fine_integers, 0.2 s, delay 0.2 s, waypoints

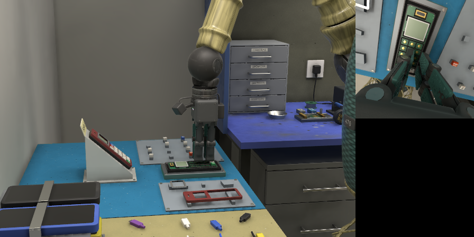R 555 -69 42, 1 0 -100, 3 -100 0, 15. Camera 753 1124 440, -11 -96 -25, -99 11 0
55472,-6941,4229,31389,467,96,1478

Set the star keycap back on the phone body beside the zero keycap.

55425,-6884,4421,31378,617,116,1630
